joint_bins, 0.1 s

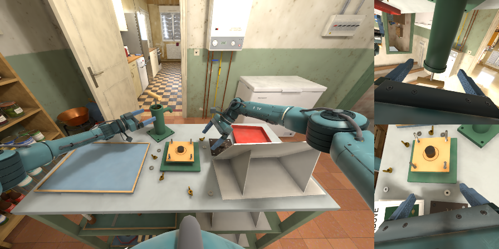R joints 88 22 -109 51 -42 70 90, 582 -100 93, -14 55 -82, 97 25 1, 110. L joints 70 45 -92 62 30 33 -130, 689 228 166, 72 -70 0, 70 72 -1, 110. Torso joints 442. Base. Camera 116 2 525, 81 1 -59, 2 -100 0

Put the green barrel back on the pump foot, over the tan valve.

128 128 128 128 128 128 128 255 129 118 127 115 126 130 131 255 128 128 128 128
